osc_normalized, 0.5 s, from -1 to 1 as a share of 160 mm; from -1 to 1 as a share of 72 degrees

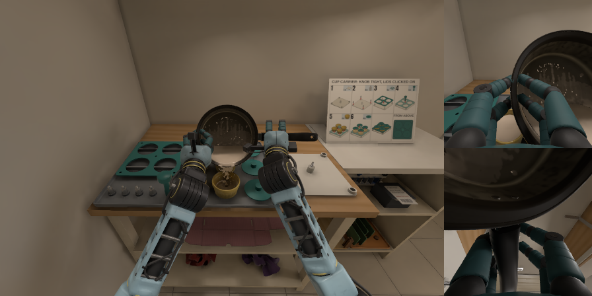R 643 -173 609, 98 -21 6, -2 16 99, 0, tips 19 -6 131, 19 7 130, -19 7 131, -19 -7 131. L 615 71 588, 100 0 5, 0 -100 0, 0, tips 19 6 131, 19 -6 130, -19 -6 130, -19 6 130. Base. Head 0 34. Camera 143 0 871, 82 0 -57, 0 -100 0

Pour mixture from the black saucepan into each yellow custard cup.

[-0.010, -0.003, 0.002, -0.005, -0.011, 0.003, 1.00, 0.000, 0.000, 0.000, 0.000, 0.000, 0.000, 0.000, 0.000, 0.000, 0.000, 0.000, 0.000, -0.012, -0.001, 0.002, -0.001, -0.020, 0.000, 1.00, 0.000, 0.000, 0.000, 0.000, 0.000, 0.000, 0.000, 0.000, 0.000, 0.000, 0.000, 0.000, 0.000, 0.000, 0.000, 0.000, 0.000]
